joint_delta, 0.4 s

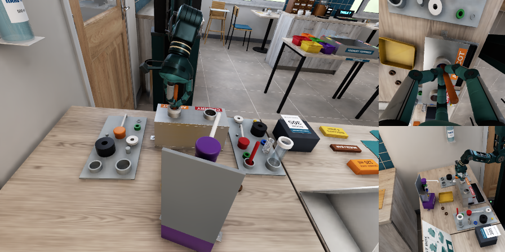R joints 0 -9 126 -17 -82 -157, 363 -30 167, -4 0 -100, -90 44 4, 4, tips 0 -5 150, 14 8 153, -9 5 152. Torso joints 802. Base. Camera 898 -80 505, -77 15 -62, 12 99 10

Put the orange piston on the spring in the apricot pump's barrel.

R501491505500523506496t500502498i483491491m514494492 B500500500
